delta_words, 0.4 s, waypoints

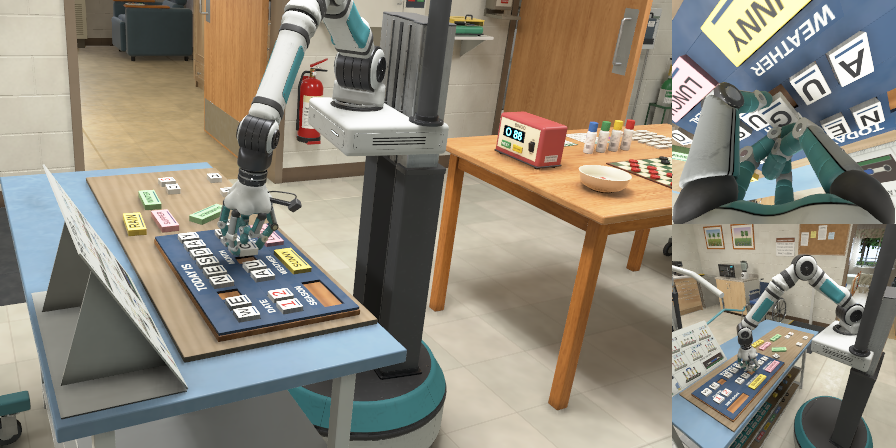R -156 618 1392, -10 99 5, -88 -7 -47, 36, tips 0 -36 146, -20 7 93, 12 18 149, -12 17 148, 13 4 122. Base. Camera 684, 3 37 93, 100 -7 0

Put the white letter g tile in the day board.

R right 1 down 10 away 1 tipnear 1 ccw 1 tipleft 2 close 15t500509497i500500500m499495498r501492497l501501499 B500500500
